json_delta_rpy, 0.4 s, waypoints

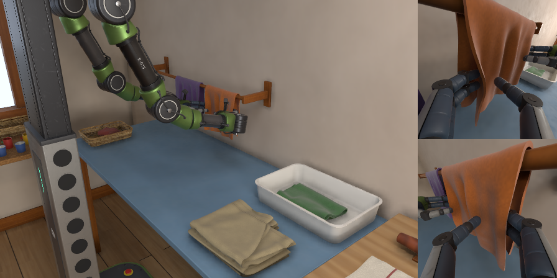R 652 -72 270, 71 69 -14, 69 -72 0, 22, tips 0 -20 146, 12 20 147, -12 20 147. L 648 93 251, 71 -69 -13, -70 -72 0, 23, tips 0 21 146, 12 -21 147, -12 -19 147. Base. Camera -387 -1349 811, 54 75 -38, 80 -60 -3

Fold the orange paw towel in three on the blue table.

{"right": {"position": {"x": -1.2, "y": -4.4, "z": 0.5}, "grip": 0.00, "thumb": {"thumb_x": 0.0, "thumb_y": 17.6, "thumb_z": -6.1}, "index": {"index_x": 0.0, "index_y": -14.0, "index_z": -4.1}, "middle": {"middle_x": 0.0, "middle_y": -14.2, "middle_z": -4.1}}, "left": {"position": {"x": -1.5, "y": 4.1, "z": 0.0}, "grip": 0.07, "thumb": {"thumb_x": 0.0, "thumb_y": -7.7, "thumb_z": 0.0}, "index": {"index_x": 0.0, "index_y": 7.7, "index_z": -0.1}, "middle": {"middle_x": 0.0, "middle_y": 7.8, "middle_z": 0.0}}}
